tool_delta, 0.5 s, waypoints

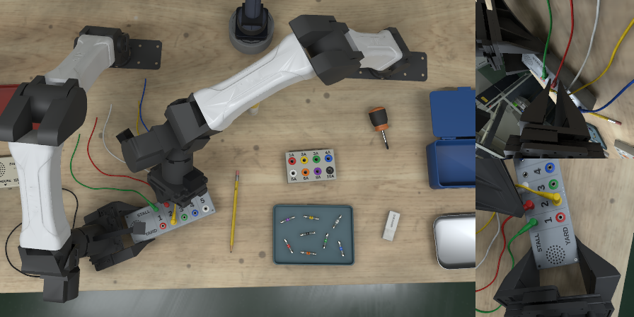R -192 981 21, 49 86 16, 34 -2 -94, 65. L -150 946 78, -8 76 -65, 66 52 53, 15. Camera 1000, 0 99 16, 100 0 0

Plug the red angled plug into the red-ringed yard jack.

R500500500500500499490 L500500501500500500485
